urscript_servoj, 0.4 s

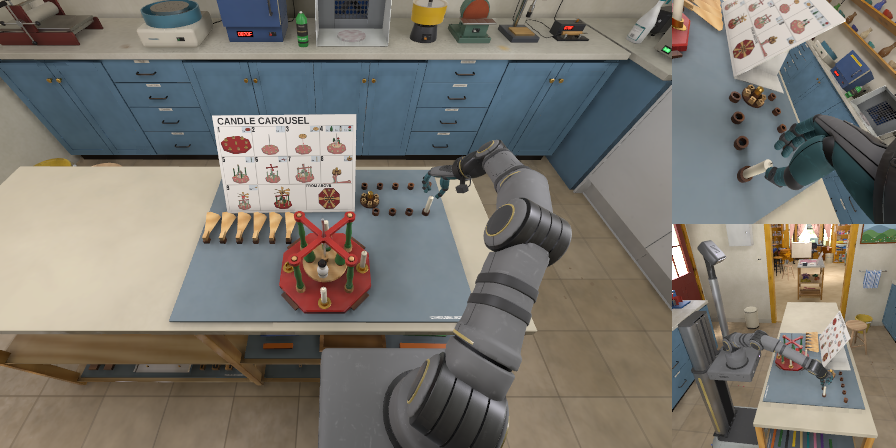R joints 34 60 21 55 19 53 -75, 626 -136 109, -1 0 -100, 77 64 0, 24, tips 12 21 105, 20 58 105, 5 57 105. Torso joints 576. Base. Head 0 52. Camera 15 158 721, 62 0 -78, 0 -100 0
servoj([0.5903, 1.0450, 0.3709, 0.9537, 0.3324, 0.9187, -1.3078])
rq_move(180)
set_thumb([0.012, 0.021, 0.105])
set_index([0.020, 0.058, 0.105])
set_middle([0.005, 0.057, 0.105])
set_torso([0.576])
set_base([0.000, 0.000, 0.0000])
set_head([0.0015, 0.9005])

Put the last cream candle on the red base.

servoj([0.5953, 1.0987, 0.3759, 0.9598, 0.3347, 0.8708, -1.3451])
rq_move(221)
set_thumb([0.012, 0.029, 0.105])
set_index([0.020, 0.051, 0.105])
set_middle([0.005, 0.051, 0.105])
set_base([0.000, 0.000, 0.0002])
set_head([0.0001, 0.9001])
